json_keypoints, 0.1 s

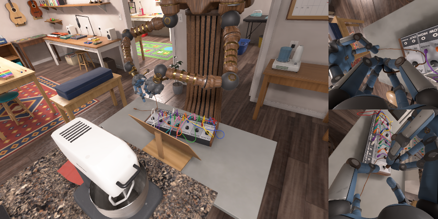R 547 -180 202, 23 78 -58, 96 -28 0, 35, tips 0 -27 170, 133 0 167, 0 28 166, -134 0 167. L 557 -134 224, -16 -55 -82, -51 76 -40, 5, tips 0 9 178, 10 0 179, 0 -15 178, -14 1 178. Base. Camera 1362 641 879, -62 -51 -59, -58 81 -9
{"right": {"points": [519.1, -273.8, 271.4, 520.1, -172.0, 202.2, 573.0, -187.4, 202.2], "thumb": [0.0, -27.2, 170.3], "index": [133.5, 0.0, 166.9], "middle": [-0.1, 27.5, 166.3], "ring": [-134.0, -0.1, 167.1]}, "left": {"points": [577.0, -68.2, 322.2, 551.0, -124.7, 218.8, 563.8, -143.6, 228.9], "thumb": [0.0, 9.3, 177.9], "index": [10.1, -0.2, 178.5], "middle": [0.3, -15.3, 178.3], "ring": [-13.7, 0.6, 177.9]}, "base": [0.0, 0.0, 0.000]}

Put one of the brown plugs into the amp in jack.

{"right": {"points": [506.3, -312.2, 276.1, 502.7, -208.9, 207.1, 564.6, -226.9, 207.1], "thumb": [0.0, -32.1, 164.7], "index": [144.1, 0.0, 158.9], "middle": [-0.1, 32.5, 163.7], "ring": [-145.6, -0.1, 157.7]}, "left": {"points": [585.1, -38.9, 322.5, 560.3, -97.2, 220.1, 570.6, -112.3, 228.2], "thumb": [0.0, -10.6, 164.8], "index": [-21.0, -1.0, 156.4], "middle": [0.2, 16.8, 156.2], "ring": [16.2, -2.1, 156.8]}}
